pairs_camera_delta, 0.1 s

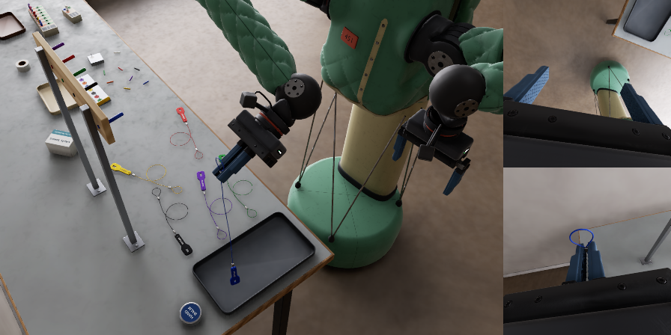R -57 12 917, -70 71 2, -60 -62 51, 5. L 341 7 953, 0 64 77, -68 -56 47, 110. Camera 1967, 0 -64 -77

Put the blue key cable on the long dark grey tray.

R: position x=+16 y=+22 z=-8 rotation rx=-0.1 ry=-0.1 rz=+0.0 grip=-5 | L: position x=+5 y=+3 z=-3 rotation rx=-0.2 ry=+0.0 rz=+0.0
